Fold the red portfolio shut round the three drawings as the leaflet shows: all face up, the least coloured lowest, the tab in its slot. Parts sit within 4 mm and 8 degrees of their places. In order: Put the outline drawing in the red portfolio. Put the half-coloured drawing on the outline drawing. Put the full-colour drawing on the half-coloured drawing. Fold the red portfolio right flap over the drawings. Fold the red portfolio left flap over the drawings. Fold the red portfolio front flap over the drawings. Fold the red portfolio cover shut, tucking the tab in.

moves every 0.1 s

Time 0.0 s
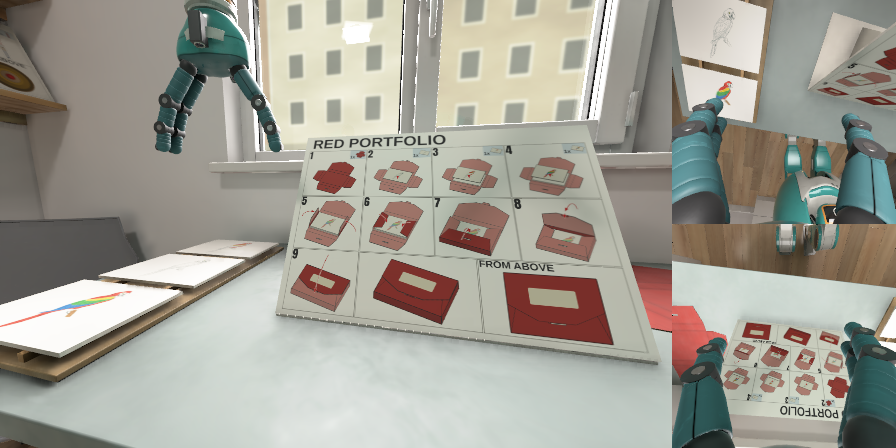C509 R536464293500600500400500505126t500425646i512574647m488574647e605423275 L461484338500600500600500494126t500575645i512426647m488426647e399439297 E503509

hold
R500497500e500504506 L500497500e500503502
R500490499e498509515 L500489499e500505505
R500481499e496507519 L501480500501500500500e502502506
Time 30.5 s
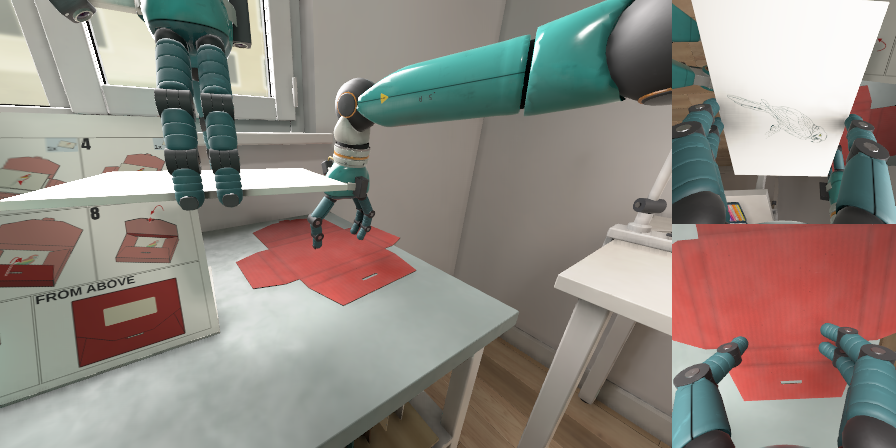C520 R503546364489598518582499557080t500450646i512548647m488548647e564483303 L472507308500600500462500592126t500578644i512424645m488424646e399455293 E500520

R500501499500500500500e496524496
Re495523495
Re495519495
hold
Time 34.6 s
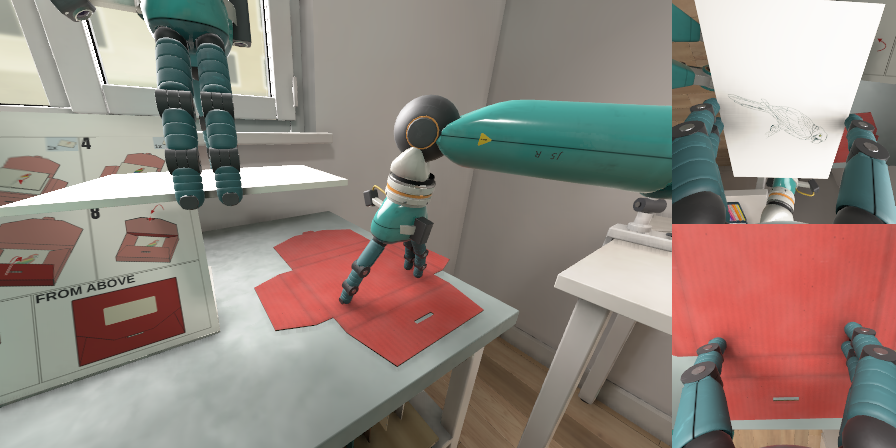C520 R521556337490598519584498554126t500425646i512574646m488574646e592504289 L472507308500600500462500592126t500577644i512424646m488424646e399455293 E500520

R515502475498501500500
R515502476498502500500
R515502476m500497502
R515502476
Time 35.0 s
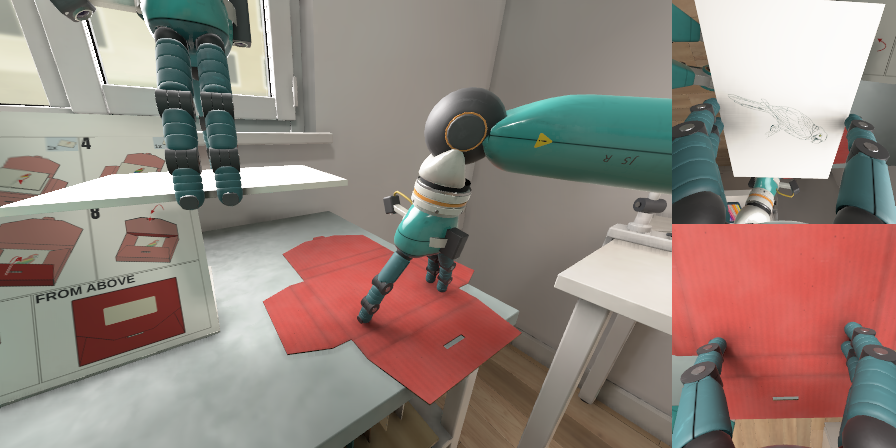C520 R528556327491598519585498553126t500425646i512574646m488574646e600504284 L472507308500600500462500592126t500577644i512424646m488424646e399455293 E500520

R514502478499501501500
R511502483
R508502487499501500500
R505502493m500496501
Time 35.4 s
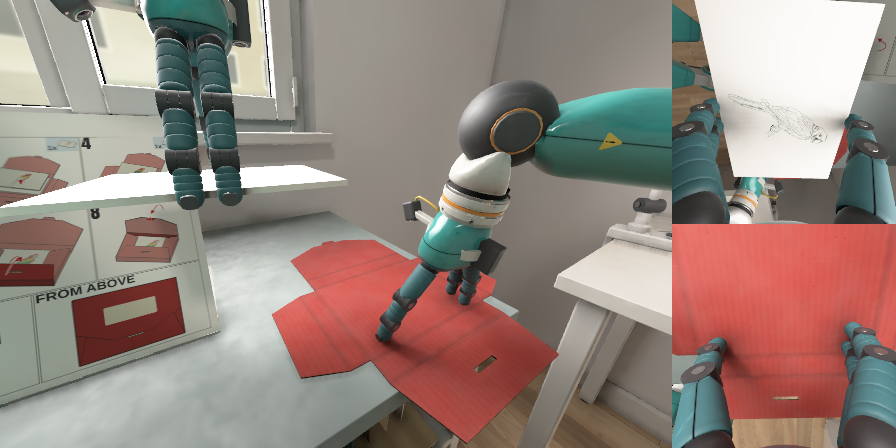C520 R532556320491598519585498552126t500425646i512574646m488574647e606504280 L472507308500600500462500592126t500577644i512424646m488424646e399455293 E500520

R502502497
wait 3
Rm500497501
hold
hold
R501499499
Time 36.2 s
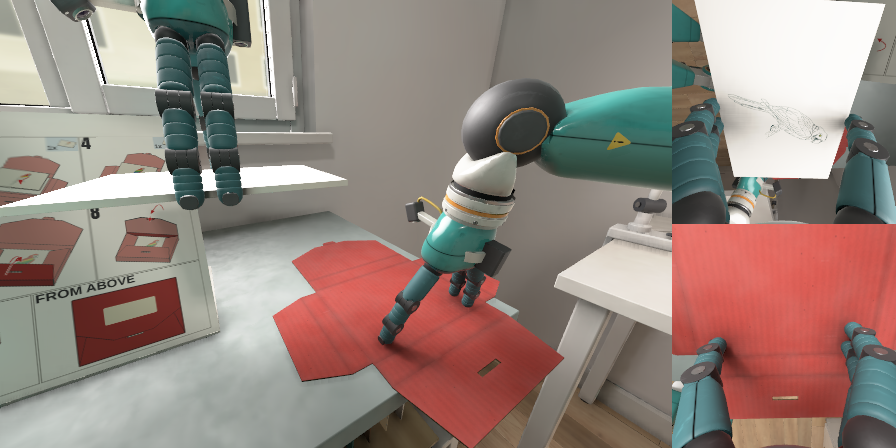C520 R532556319491598519585498552126t500425646i512574646m488574647e606504280 L472507308500600500462500592126t500577644i512424646m488424646e399455293 E500520

R501496498t500499500
R502490498499500502500
R503485497498500503500t500504500i500495500m500497500
R506483492495500505500t500513500i500488500m500490499
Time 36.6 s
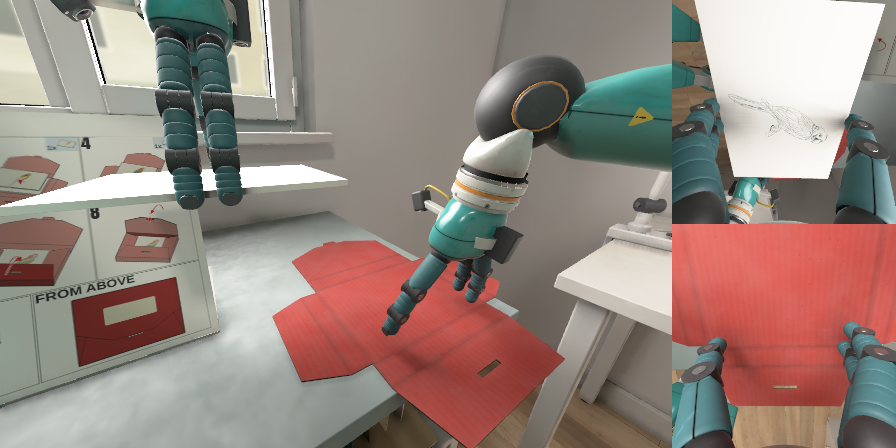C520 R533551317488598516585502552126t500427646i512571647m488569648e608502279 L472507308500600500462500592126t500577644i512424646m488424646e399455293 E500520

R510483487493501507500i500488500
R514484483490501510500t500510500i500489500m500491499
R516485480489500512500t500507500i500489500m500490500
R516485480488500512500t500506500i500489500m500489500
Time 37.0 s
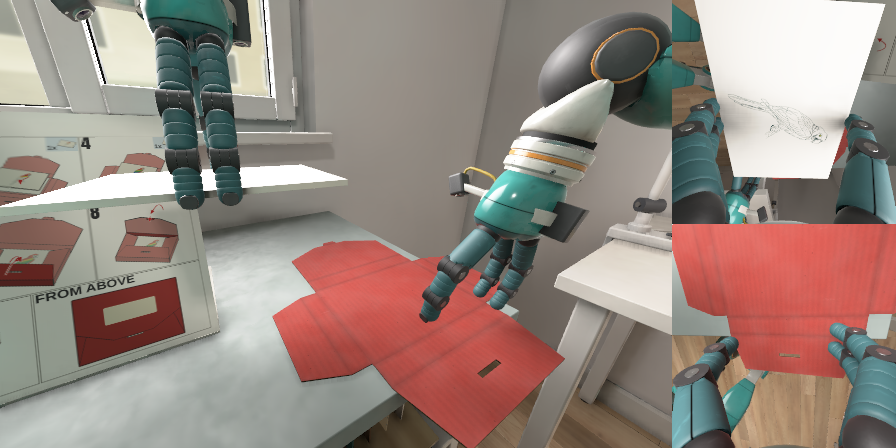C520 R538545310476597505585519550102t500439646i512558647m488558647e617497272 L472507308500600500462500592126t500577644i512424646m488424646e399455293 E500520

R516485479488500512500t500506500i500490500m500490500 L501501500
R517486479488501513500t500506500i500496500m500496500 L504504502
R517486479488501513500t500507500i500497500m500497500 L510508504500499500500
R517486479488500513500t500499500i500497500m500497500 L518514508
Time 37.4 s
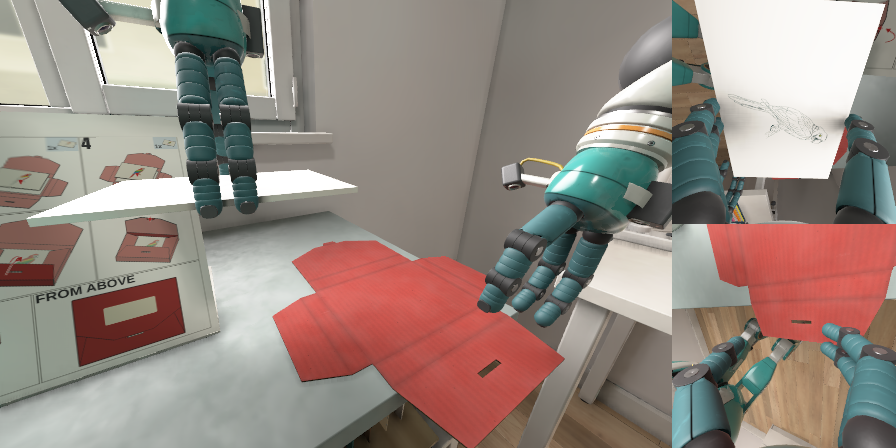C520 R546537299456589486578546543085t500447646i512549647m488550647e627492261 L475510310500600500461500592126t500577644i512424646m488424646e401456295 E500520

R517486480488500512500t500509501i500489500m500489500 L524520512500498500500
R516487481489500511500t500503499i500499500m500499500 L531525514500497500500
R514489482490500511500t500509499i500495500m500495500 L535528515
R510492487492500508500t500500499i500505500m500505500 L536530516501498500500
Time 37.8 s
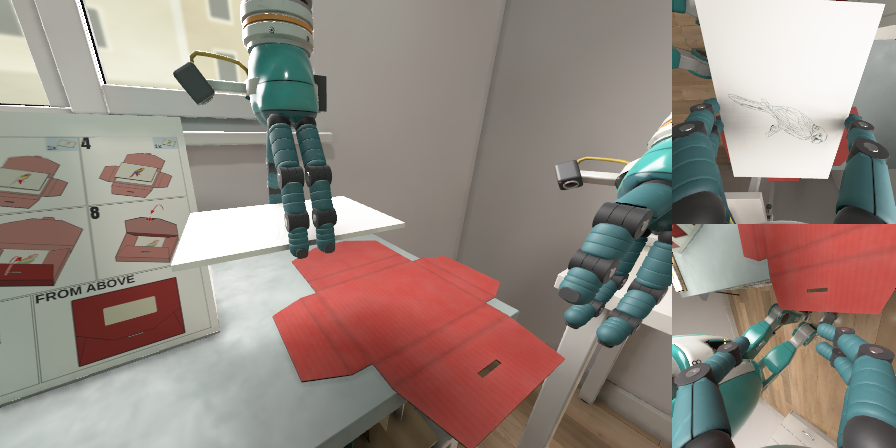C520 R552532291442577473569564534074t500453646i512544647m488544647e633488250 L489521316500600499458501591126t500577644i512424646m488424646e414462301 E500520

R507494492495500505500 L537530517501497500500
R503497496t500497500 L537529517501497500500
R501500498499500501500 L537530517501497499500
R500500500 L537529517501497499500i500508503
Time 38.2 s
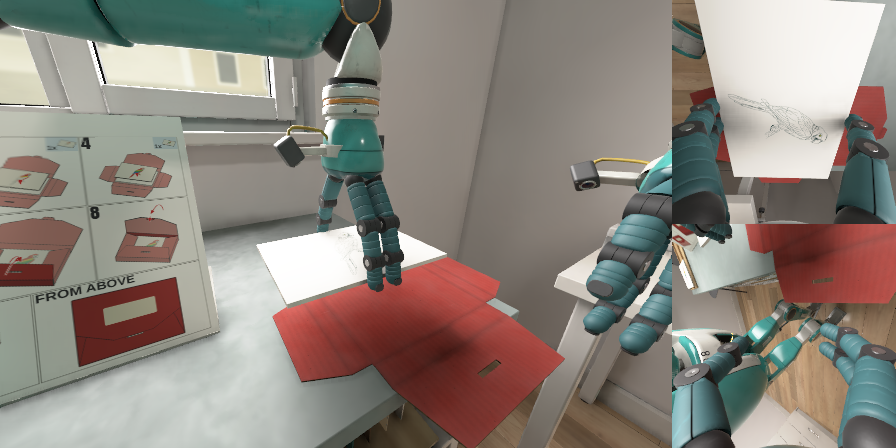C520 R553531289439574471567567532080t500451646i512548647m488548647e634487248 L506534323500600499454501589126t500577644i512424646m488424646e431470305 E500520

L537529517
L535528517502498500500
L532528515502498499500
L527524512501498499500
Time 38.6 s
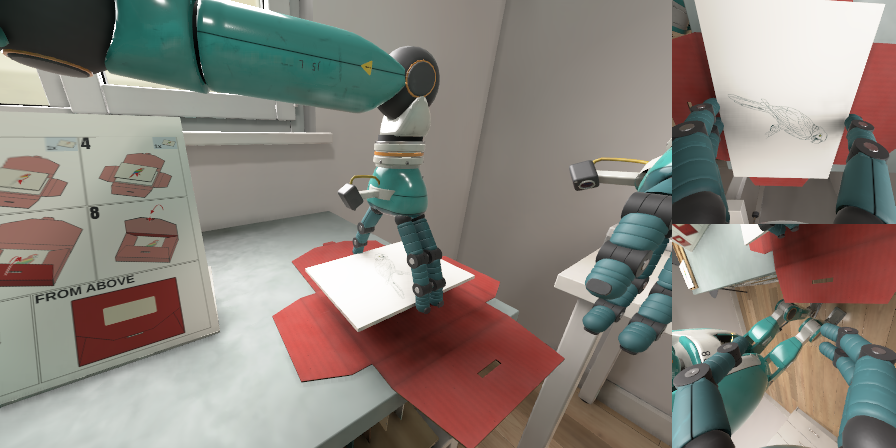C520 R553531289440574471567567532080t500451646i512548647m488548647e634487248 L520547329500600499451500587126t500577644i512424646m488424646e449478305 E500520

L521520510
L513513507
L506508503
L502503501
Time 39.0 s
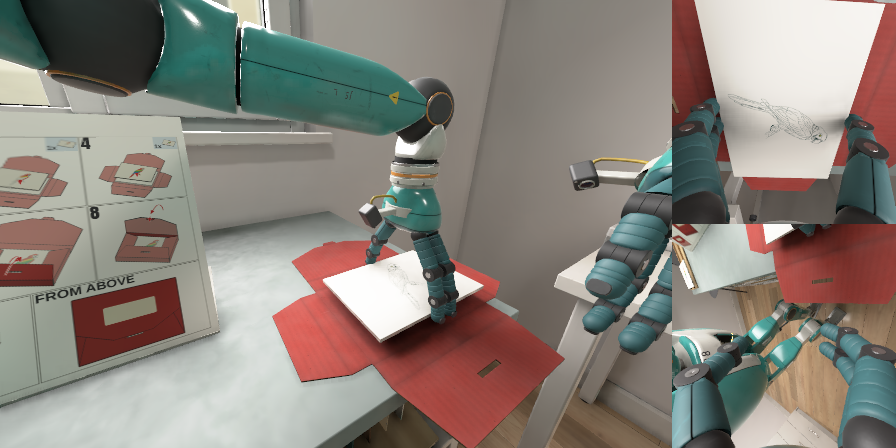C520 R553531289440574471567567532080t500451646i512548647m488548647e634487248 L525552331500600499451500587126t500577644i512424646m488424646e457482303 E500520

L501501501
hold
hold
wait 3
L498501499
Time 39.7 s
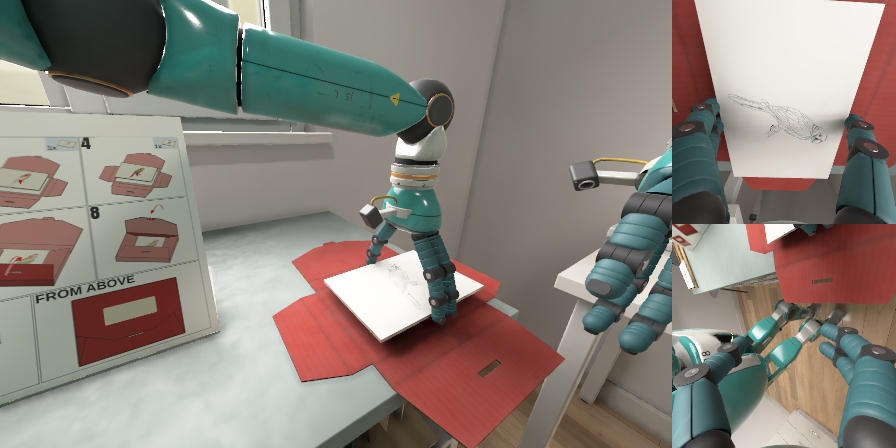C520 R553531289439574471567567532080t500451646i512548647m488548647e634487248 L525552332500600500451500587126t500577644i512424646m488424646e457482303 E500520

L497503498500501501500
L497506498
L498507498
L498506499
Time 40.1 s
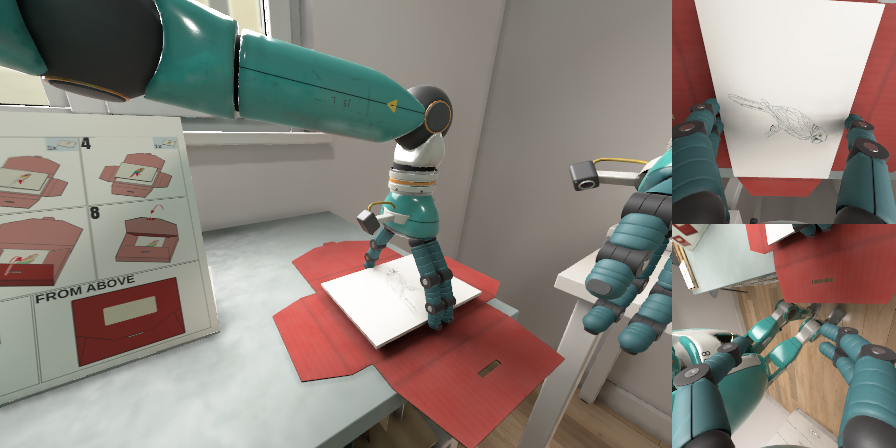C520 R553531289439574471567567532080t500451646i512548647m488548647e634487248 L524554331499600500451500587126t500577644i512424646m488424646e457483303 E500520

L499504500t500492503i500506502m500506502
L500503500t500497501i500502501m500502501
Lt500501500i500499500m500499500
L500500500t500502499i500498499m500498499
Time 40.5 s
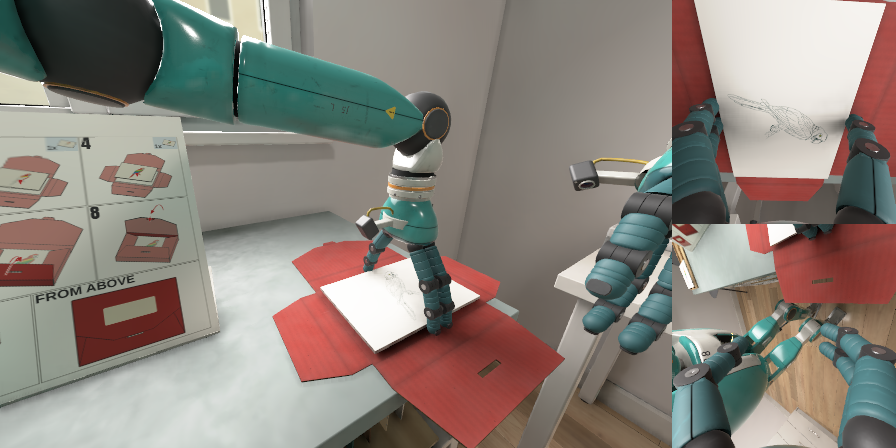C520 R553531289439574471567567532080t500451646i512548647m488548647e634487248 L524555331499600500451500587126t500578644i512423645m488423645e457483302 E500520

Lt500503498i500497498m500497498
Lt500504497i500496497m500496497
Lt500508495i500492495m500492495
Lt500506496m500494496
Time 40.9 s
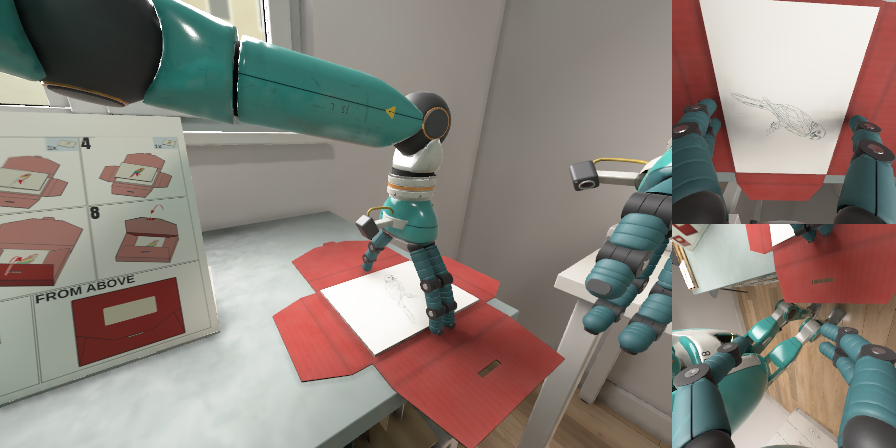C520 R553531289439574471567567532080t500451646i512548647m488548647e634487248 L524555331499600500451500587126t500583641i512419643m488419643e457483302 E500520

Li500496497
Lt500501499
hold
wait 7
L500497500
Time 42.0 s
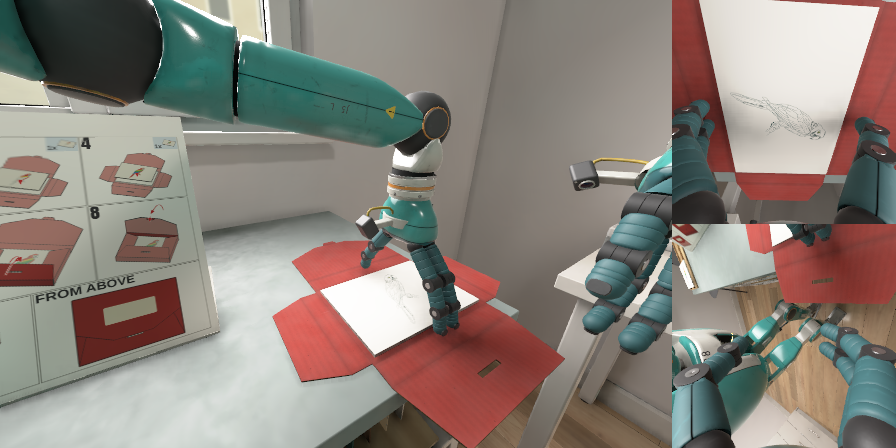C520 R553531289439574471567567532080t500451646i512548647m488548647e634487248 L524555331499600500451500587126t500587638i512415640m488415640e457483302 E500520

L500492500
L499485500
L497478499t500495503i500503502m500504502
L493469498500501500500t500494504i500504503m500505503
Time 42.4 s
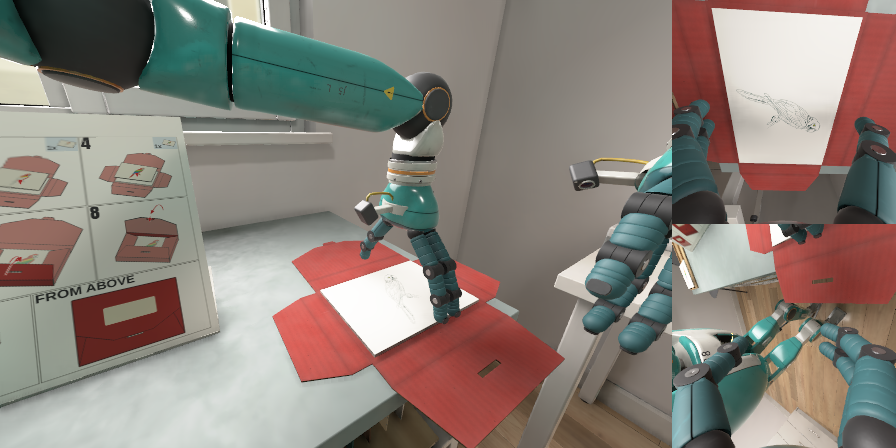C520 R553531289439574471567567532080t500451646i512548647m488548647e634487248 L524551331499600500451500587126t500587639i512415640m488415640e455480303 E500520

L487461498i500504503
L480455497499501500500t500496503i500505503
L474450496499502500500t500496502i500505503m500503502
L471447496m500503502
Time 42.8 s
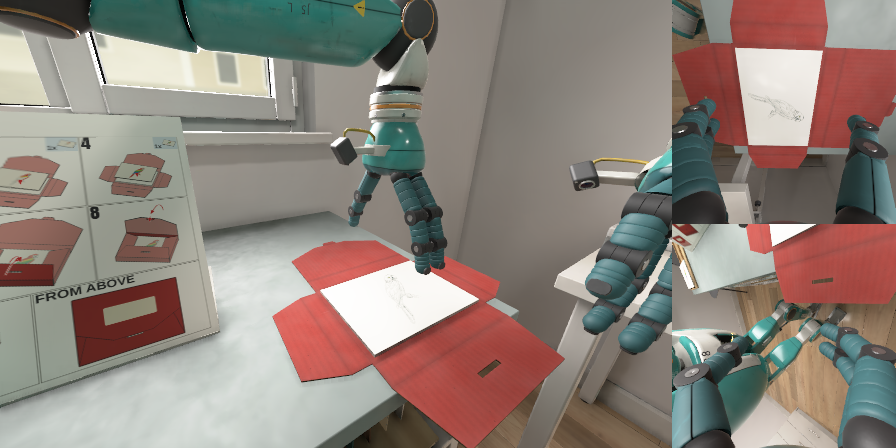C520 R553531289439574471567567532080t500451646i512548647m488548647e634487248 L515530330500600500453500588126t500580643i512421644m488420643e444469306 E500520

L469448495499502500500i500502500m500501500e468468499
L466450495499502500500t500495502i500504501m500503501e467470497
L463452495t500501499i500501500m500499500
L459455495499502501500t500497501i500503502m500504502
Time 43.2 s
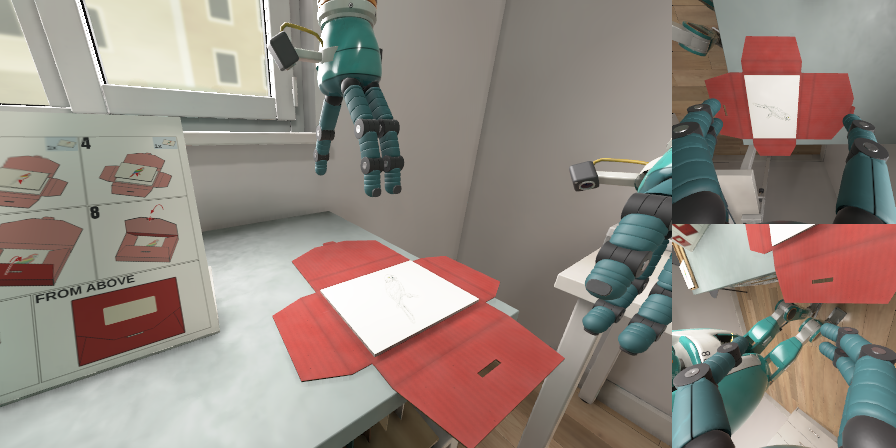C520 R553531289439574471567567532080t500451646i512548647m488548647e634487248 L500507327500600500455500590126t500576645i512424645m488423644e429457304 E500520

L457456494t500502499i500499500m500501501
L456459494499502500500m500501501
L456459494500502500500e463474482
L458461495500502500500e467471480
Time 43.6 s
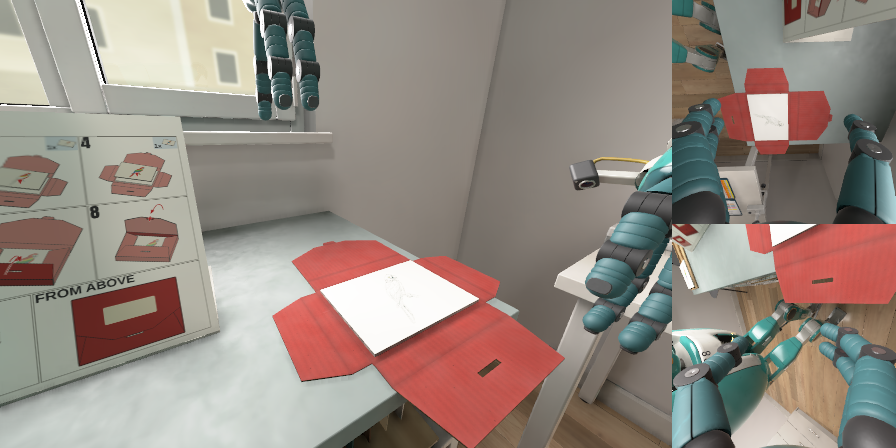C520 R553530289439574471567567532080t500451646i512548647m488548647e634487248 L481489325500600501459499591126t500577644i512424645m488423645e413447298 E500520

L464467495e473478481
L474477497e481484485
L483485499e490485489
L492492500
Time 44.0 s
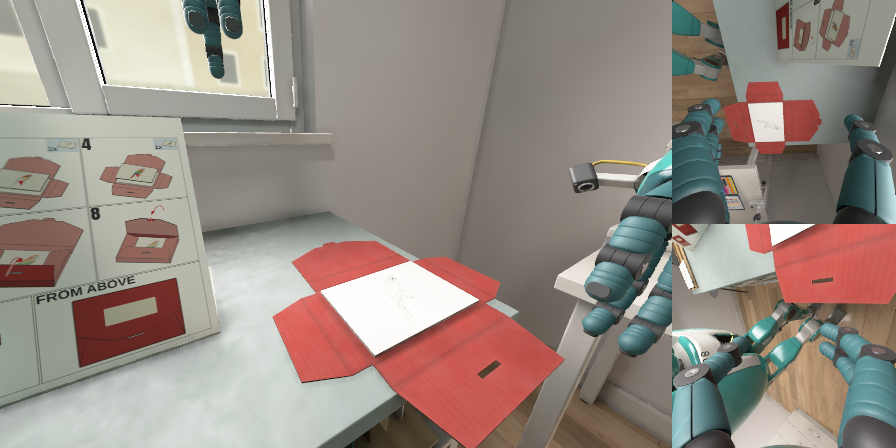C520 R553531289439574471567567532080t500451646i512548647m488548647e634487248 L469478323500600501460500592126t500577644i512424645m488423645e404439291 E500520

hold
hold
hold
L500500500500501500500
hold
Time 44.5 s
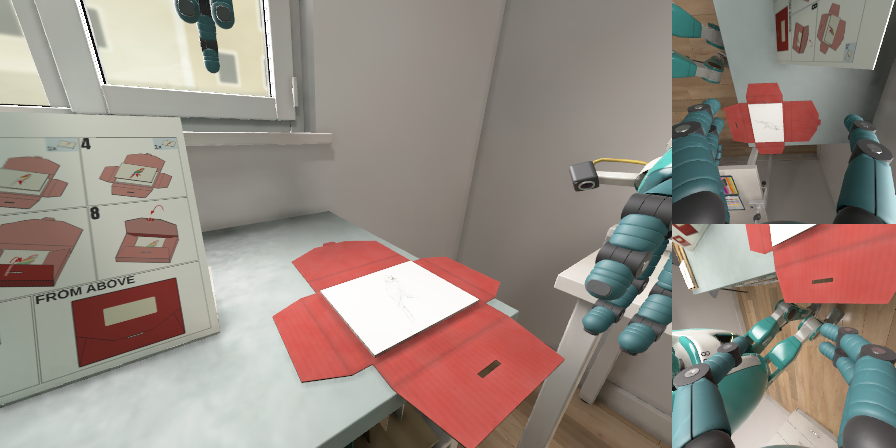C520 R553531289439574471567567532080t500451646i512548647m488548647e634487248 L468477323500600500460500592126t500577644i512424645m488423645e403438291 E500520

hold
hold
B499503502
B497507504
B495513507
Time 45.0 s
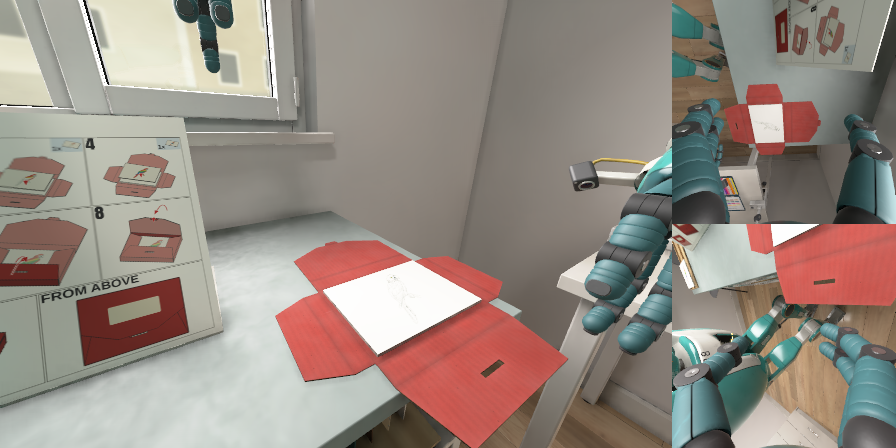C520 R553531289439574471567567532080t500451646i512548647m488548647e633487248 L468477323500600500460500592126t500577644i512424645m488423645e402438290 E500520

B493518510
B492522513
B490526516
B489530518
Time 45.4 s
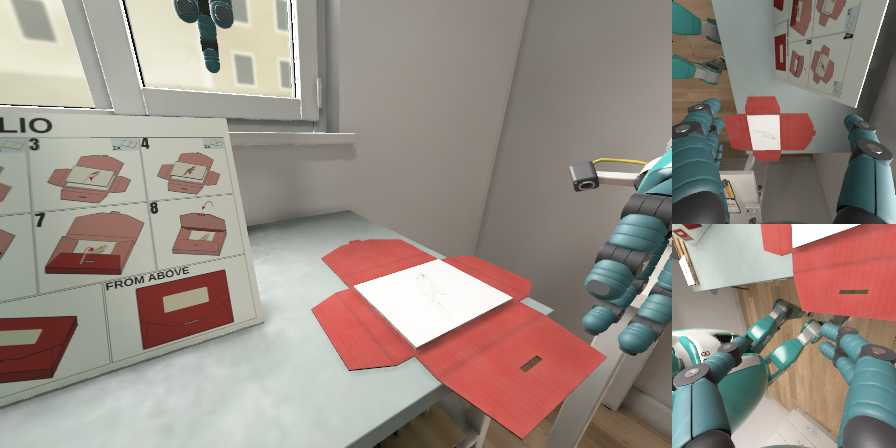C520 R553531289439574471567567532080t500451646i512548647m488548647e634487248 L468477323500600500460500592126t500577644i512424645m488423645e403438291 E500520

B488533519
B487534520
B486535521
B486536522
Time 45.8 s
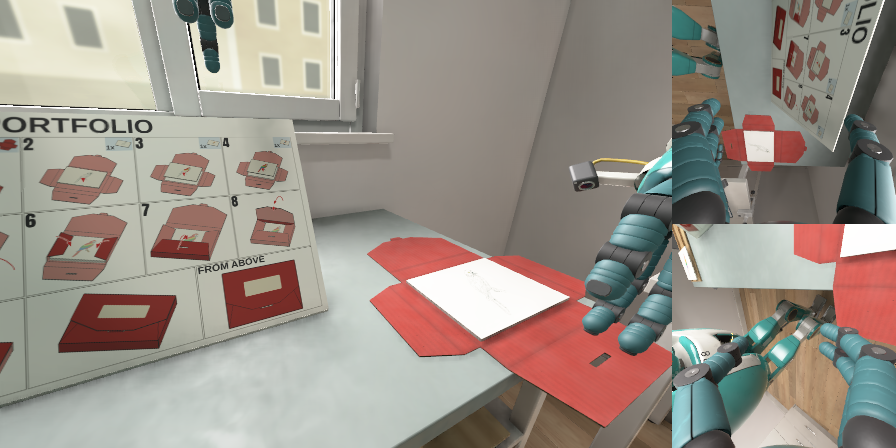C520 R553531289439574471567567532080t500451646i512548647m488548647e634487248 L468477323500600500460500592126t500577644i512424645m488423645e403438291 E500520

B486536521
B487535520
B487533519
B488530518
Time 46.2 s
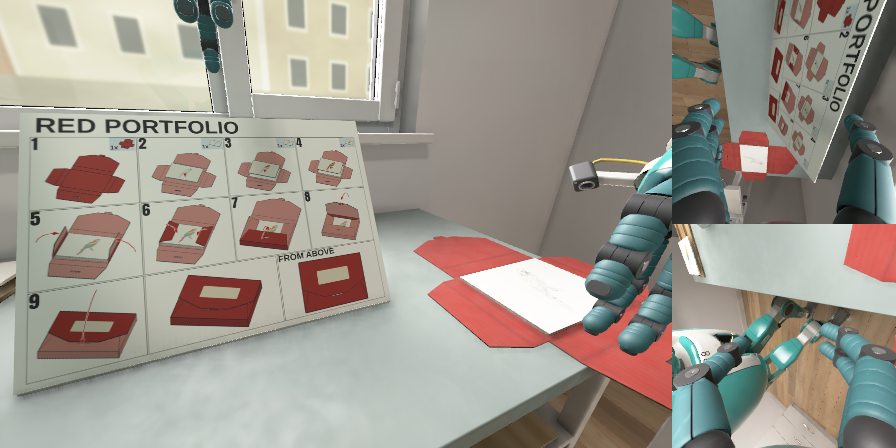C520 R553531289440574471567567532080t500451646i512548647m488548647e633487248 L468477323500600501461500592126t500577644i512424645m488423645e401438290 E500520

B490527516
B492523514
B493519511
B494514509
